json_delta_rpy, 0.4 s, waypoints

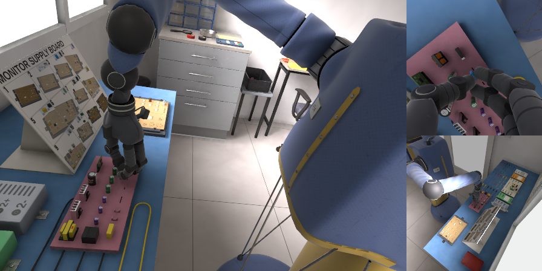R 614 70 57, -4 -1 -100, -86 50 3, 0, tips 0 -9 175, 15 9 178, -15 4 176. Camera 427 577 531, 0 -84 -53, -98 -11 17

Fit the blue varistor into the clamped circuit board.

{"arm": {"position": {"x": 2.8, "y": -21.1, "z": 26.7}, "rotation": {"roll": 0.0, "pitch": 0.6, "yaw": -0.5}, "thumb": {"thumb_x": 0.0, "thumb_y": 7.2, "thumb_z": -3.6}, "index": {"index_x": 0.0, "index_y": -7.8, "index_z": -3.9}, "middle": {"middle_x": 0.0, "middle_y": -2.4, "middle_z": -1.0}}}
